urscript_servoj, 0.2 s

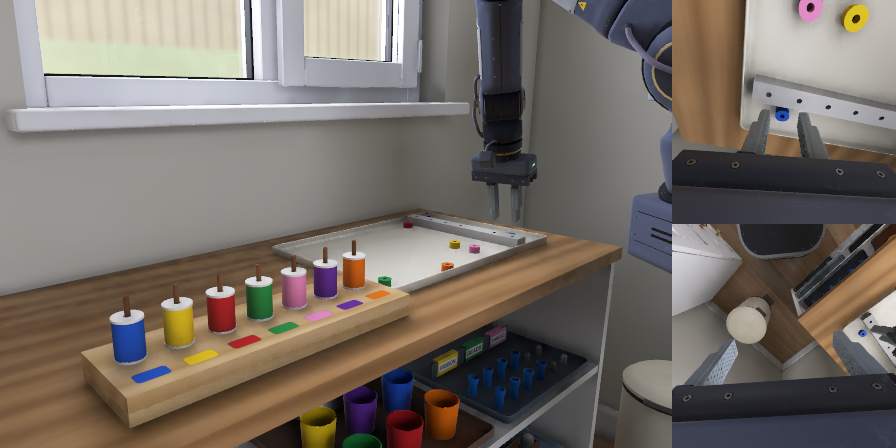R joints -45 27 -9 101 -13 64 43, 377 -10 292, 0 0 -100, 0 100 0, 110. L joints 25 44 14 104 -42 24 -25, 488 252 62, 18 -17 -97, 70 72 0, 31. Torso joints 541. Base. Camera -527 665 289, 97 -8 -23, -8 -100 0
servoj([-0.7806, 0.4754, -0.1628, 1.7712, -0.2311, 1.1208, 0.7516]) # right
rq_move(0) # right
servoj([0.4381, 0.7735, 0.2405, 1.8227, -0.7254, 0.4262, -0.4401]) # left
rq_move(183) # left
set_torso([0.541])
set_base([0.000, 0.000, 0.0000])

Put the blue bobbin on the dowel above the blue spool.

servoj([0.4195, 0.8421, 0.2598, 1.7593, -0.7361, 0.4461, -0.4814]) # left
set_base([0.000, 0.000, 0.0003])
